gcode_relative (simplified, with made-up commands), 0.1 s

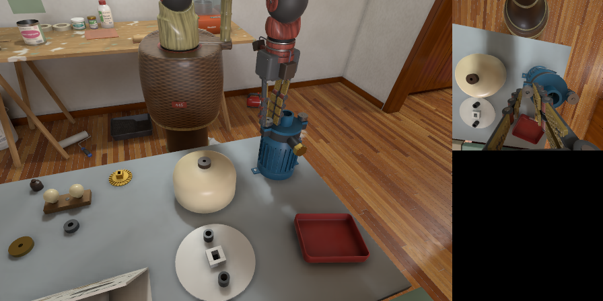R 558 292 205, 0 1 -100, -49 87 1, 25. Base. Camera 1147 141 583, -76 5 -64, 4 100 3

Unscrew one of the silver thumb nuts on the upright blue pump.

G91 G1 X0.1 Y-0.7 Z0.1 A0.2 B-0.1 C12.4 S21.5
